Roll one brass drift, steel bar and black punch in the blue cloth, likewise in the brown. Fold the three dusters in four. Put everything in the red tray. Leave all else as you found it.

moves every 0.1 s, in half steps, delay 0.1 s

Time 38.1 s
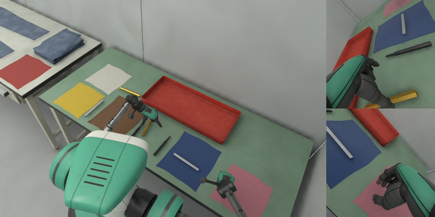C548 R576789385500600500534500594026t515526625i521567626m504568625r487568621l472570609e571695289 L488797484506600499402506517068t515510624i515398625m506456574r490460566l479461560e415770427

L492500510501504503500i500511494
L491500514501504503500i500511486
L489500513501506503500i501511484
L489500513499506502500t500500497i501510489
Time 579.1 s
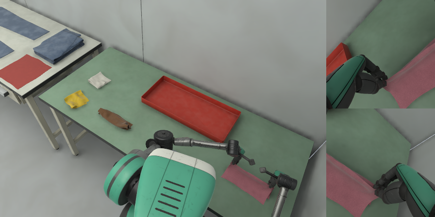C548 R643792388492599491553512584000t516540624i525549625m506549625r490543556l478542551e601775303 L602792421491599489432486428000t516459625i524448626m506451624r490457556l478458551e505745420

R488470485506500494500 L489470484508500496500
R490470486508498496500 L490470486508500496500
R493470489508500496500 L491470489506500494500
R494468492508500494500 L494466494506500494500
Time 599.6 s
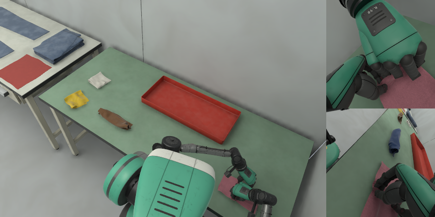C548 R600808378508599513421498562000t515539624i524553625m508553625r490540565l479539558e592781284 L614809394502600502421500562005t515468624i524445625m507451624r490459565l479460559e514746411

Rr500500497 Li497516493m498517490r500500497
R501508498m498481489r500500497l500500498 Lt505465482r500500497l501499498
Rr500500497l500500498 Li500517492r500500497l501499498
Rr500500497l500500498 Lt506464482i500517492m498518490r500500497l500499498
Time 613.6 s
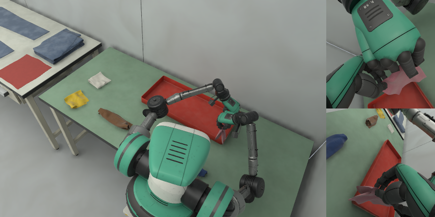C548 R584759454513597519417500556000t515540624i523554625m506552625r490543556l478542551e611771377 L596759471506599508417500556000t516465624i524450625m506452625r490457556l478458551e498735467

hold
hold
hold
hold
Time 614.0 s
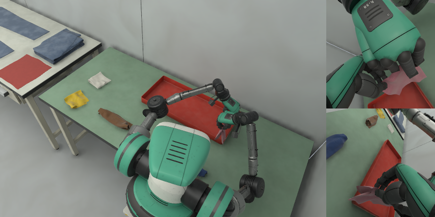C548 R584759454513597519417500556000t515540624i523554625m506552625r490543556l478542551e611771377 L596759471506599508417500556000t516465624i524450625m506452625r490457556l478458551e498735467

hold
R500500500
R502500507 L502500507
R503498516e508486501 L506500515
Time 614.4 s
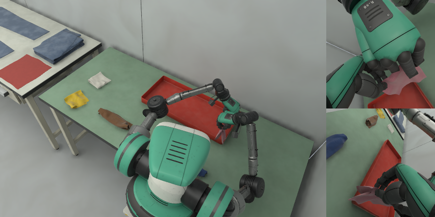C548 R584759454513597519417500556000t515540624i523554625m506552625r490543556l478542551e611771377 L596759471506599508417500556000t516465624i524450625m506452625r490457556l478458551e498735467

R506498525e514476503 L508500526
R510498533e508476507 L509498535
R512500540 L512500540503500499500
R512500544 L513500542
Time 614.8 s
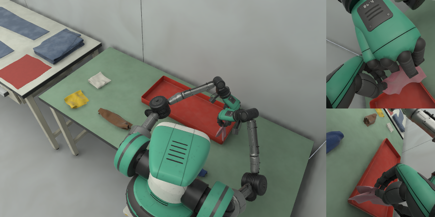C548 R586759459513597519417500556000t515540624i523554625m506552625r490543556l478542551e612768378 L598759477506600508417500556000t516465624i524450625m506452625r490457556l478458551e501735466

R511502542503500499500 L513502542
R511502537 L514500541
R510502533 L511502535503500499500
R509502530 L511502531
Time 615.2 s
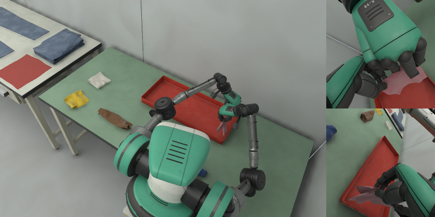C548 R588760468513597519417500556000t515540624i523553625m506552625r490543556l478542551e611764383 L601760486506599509417500556000t516465624i524450625m506452625r490457556l478458551e507732462

R506502525 L510502527
R506504521 L507504522
R505504516 L505506516503500499500
R504506512501500498500 L504508514
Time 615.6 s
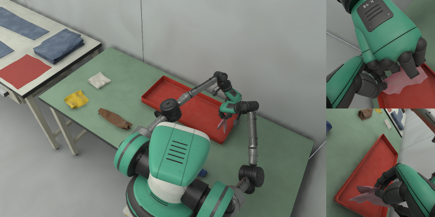C548 R590761473513597519417500556000t515540624i523553625m506552625r490543556l478542551e609762386 L602761491506599510417500556000t516465624i524450625m506452625r490457556l478458551e514729457

R501512509 L503512510501500498500
R502520507501500498500 L502520507499500497500
R500530506499500497500 L502530507
R501536504 L502536507499500497500
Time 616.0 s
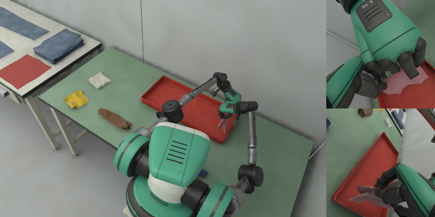C548 R591764475514597519417501556000t515540624i523554625m506552625r490543556l478542551e609762386 L603764493508599510417501556000t516465624i524450625m506452625r490457556l478458551e517729454

R501538504499500497500 L501538504499500497500
R501536503 L499536504499500497500
R500526500499500497500 L499528502
R498518499 L500520500499500497500
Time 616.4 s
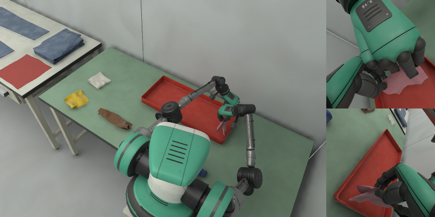C548 R591772476516597518417503556000t515540624i523553625m506552625r490543556l478542551e608765385 L603772494509599509417503556000t516465624i524450625m506452625r490457556l478458551e515734456

R498508499
hold
hold
hold
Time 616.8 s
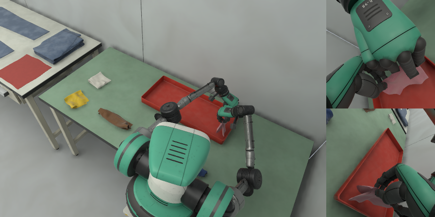C548 R591774476516597518417503556000t515540624i523553625m506552625r490543556l478542551e608766384 L603773494510599508417504556000t516465624i524450625m506452625r490457556l478458551e514736457

hold
L500500500
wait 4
R501502498 L500502500
R498504499499500497500 L498504499
R498506499 L498506499499500497500
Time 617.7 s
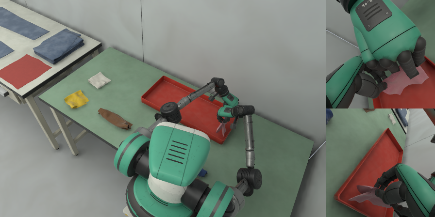C548 R591774476516597518417503556000t515540624i523553625m506552625r490543556l478542551e608766384 L603774494510599508417504556000t516465624i524450625m506452625r490457556l478458551e515736457

R497506501497500495500 L497508501497500495500
R495510503497500495500 L494510504496500494500
R492512504496500494500 L494512504496500494500
R492514504496500494500 L492512506496500494500e480510514
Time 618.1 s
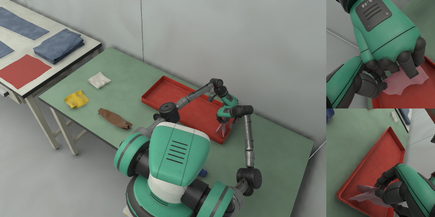C548 R591775476519597517417507556000t515540624i523553625m506552625r490543556l478542551e608766385 L603775494512599507418507556000t516465624i524450625m506452625r490457556l478458551e512738459

R492512506496500492500 L490514505496500492500e477514518
R489514507496500492500 L487514508496500492500e475516517
R487512508496500492500 L487512508494500492500
R482514509496500494500 L484514511496500494500
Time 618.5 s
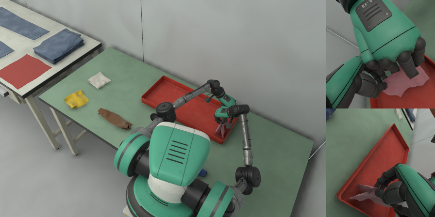C548 R589778477524596514418512556000t515540624i523553625m506552625r490543556l478542551e606766386 L601778495517598504418512556000t516465624i524450625m506452625r490457556l478458551e508741462

R479510512496500494500e496486511 L481512513496500494500
R478510516e501480511 L478510516497500495500
R476510515497500495500e496482513 L475510517497500495500
R474510514497500495500 L476510515497500495500
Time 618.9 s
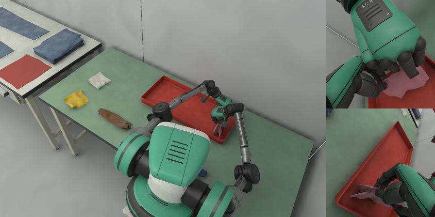C548 R585781480527596511418517555000t515540624i523553625m506552625r490543556l478542551e605763389 L598781497521598501419517555000t516465624i524450625m506452625r490457556l478458551e503744464

R474510514497500495500 L476512515496500494500
R476512515497500497500 L476512515496500494500
R478514514497500495500 L478514516496500494500
R478514514497500495500 L480514514497500495500
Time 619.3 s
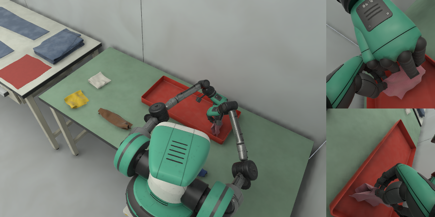C548 R581783483530595509419521555000t515540624i523553625m506552625r490543556l478542551e602762392 L593783500524597498419521555000t516465624i524450625m506452625r490457556l478458551e499747466

R479516512497500495500 L481518513497500497500
R479516512497500495500 L481518513497500495500
R481518513497500495500 L480518514497500495500
R479518512496500494500 L481518513496500494500
